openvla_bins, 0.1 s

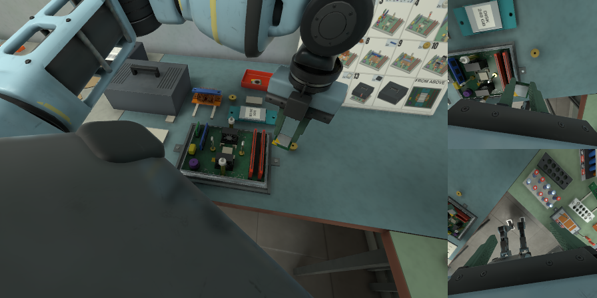R 306 72 52, 0 59 81, 73 55 -40, 110. L 131 -35 385, 0 59 81, 86 41 -29, 27. Base. Head 43 54. Camera 400, 0 -59 -81

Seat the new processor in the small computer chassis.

128 128 128 128 128 128 255 111 124 131 128 121 118 55 128 128 128 128 128
